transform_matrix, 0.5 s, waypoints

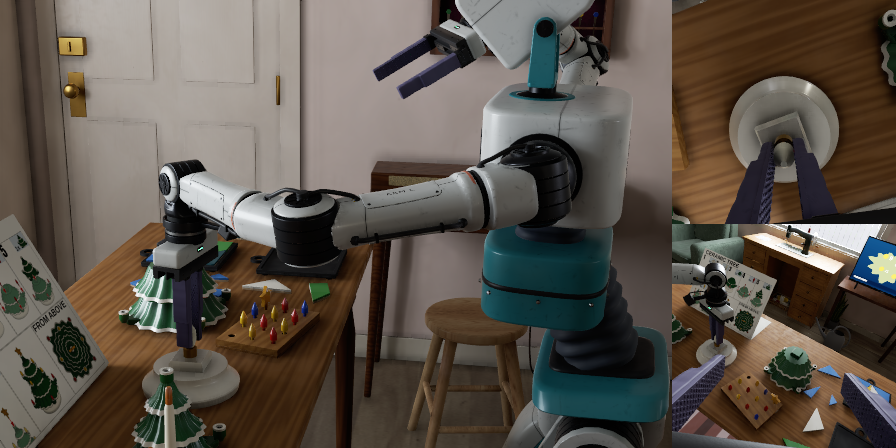R 357 -178 462, 74 45 -50, 56 -83 9, 128. L 579 230 91, 1 0 -100, 3 100 0, 21. Base. Camera -58 1443 689, 29 -91 -29, -95 -31 1
right matrix: 0.369 0.556 0.745 0.357 0.345 -0.826 0.445 -0.178 0.863 0.092 -0.497 0.462; gripper: 0.128
left matrix: -0.999 0.031 0.007 0.579 0.031 1.000 -0.003 0.230 -0.007 -0.003 -1.000 0.091; gripper: 0.021
base: 0.000 0.000 0.000

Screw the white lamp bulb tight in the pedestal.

left matrix: -0.999 0.043 0.008 0.579 0.043 0.999 -0.002 0.230 -0.008 -0.001 -1.000 0.091; gripper: 0.031
